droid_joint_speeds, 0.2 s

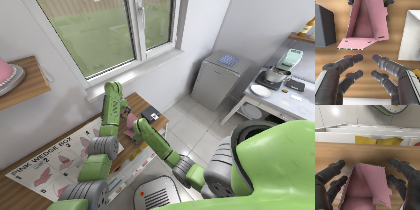R joints -28 -14 39 77 145 110 52, 452 1 884, 18 10 -98, -50 86 0, 84, tips 18 -50 147, 18 49 147, -18 50 147, -18 -50 147. L joints -13 24 39 46 126 140 77, 602 73 1016, 0 0 -100, -46 89 0, 16, tips 18 16 147, 18 -16 146, -18 -16 147, -18 16 147. Torso joints 816. Base. Camera 108 -24 1658, 61 -20 -77, -31 -95 0

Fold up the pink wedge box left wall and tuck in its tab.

[-0.07, 0.01, -0.02, 0.00, -0.01, -0.01, 0.07, 0.10, 0.000, -0.047, 0.000, 0.000, 0.058, 0.003, 0.000, 0.054, 0.001, 0.000, -0.056, 0.001, 0.00, 0.04, -0.03, -0.02, 0.02, -0.02, 0.01, 0.87, 0.000, 0.000, 0.000, 0.000, 0.000, 0.000, 0.000, 0.000, 0.000, 0.000, 0.000, 0.000, 0.000, 0.000, 0.000, 0.00]
